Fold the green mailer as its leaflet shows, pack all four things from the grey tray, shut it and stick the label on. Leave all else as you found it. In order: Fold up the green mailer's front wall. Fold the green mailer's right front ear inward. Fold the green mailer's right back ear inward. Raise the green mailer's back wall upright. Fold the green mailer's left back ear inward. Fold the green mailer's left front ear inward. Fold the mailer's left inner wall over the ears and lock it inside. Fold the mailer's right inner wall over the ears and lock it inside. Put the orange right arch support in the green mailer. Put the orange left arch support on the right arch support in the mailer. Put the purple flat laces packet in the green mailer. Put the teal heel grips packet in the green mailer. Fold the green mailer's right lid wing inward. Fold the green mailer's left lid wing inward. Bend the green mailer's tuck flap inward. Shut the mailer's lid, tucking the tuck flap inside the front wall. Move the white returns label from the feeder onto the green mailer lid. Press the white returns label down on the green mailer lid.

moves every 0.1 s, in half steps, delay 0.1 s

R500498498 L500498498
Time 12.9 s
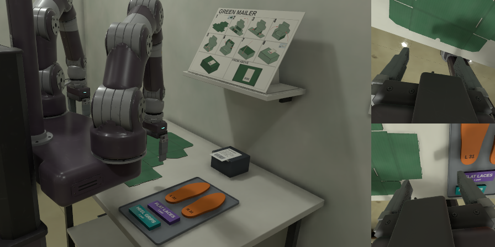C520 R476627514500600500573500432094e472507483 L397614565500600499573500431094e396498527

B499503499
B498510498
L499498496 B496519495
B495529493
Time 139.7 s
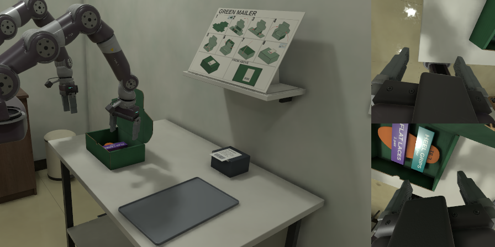C520 R444626556490599513591515462094e420514519 L369627622511598486559482422094e345508601

hold
hold
hold
hold
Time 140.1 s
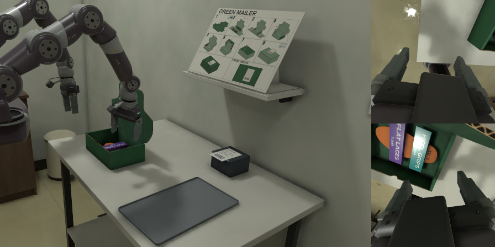C520 R444626555489599514591515462094e420514519 L370627622511598486559483421094e345508601

hold
R527500484509490494500 L514500491501514496500
R551500473518480490477 L526504486504530489500
R562500466522476487500 L531504483503536487500
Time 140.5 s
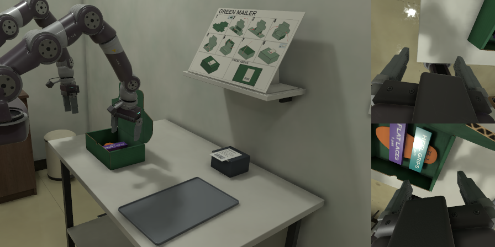C520 R446626555491598515593514465094e421514518 L371628621511598486556482419094e346508601

R564498466522476487473 L531504483503536487500
R562498466519476486500 L531504483503536487500
R563500468521476485477 L531504483503536487500
R561500469521476485500 L529504484503536487500
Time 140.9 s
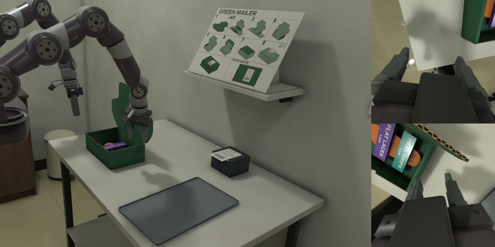C520 R460626548495596529598510484047e428515509 L378629618517597485531480407094e349510600

R559498469520478488477 L529504484503536487500
R535498480512486491500 L531504483503536487500
R510498492 L532504485503536485500
L530506485503536485500
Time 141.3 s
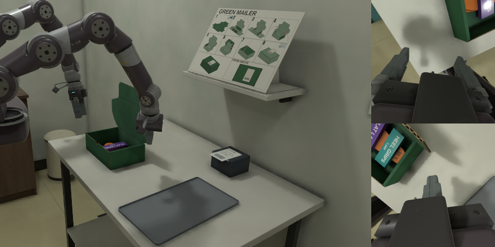C520 R471626542498591541600503499000e434518501 L385630615521596482504480402094e351512599

L527504484503536487500
R498498500 L529504484503536487500
L531504483503536487500
L529504484501534487500
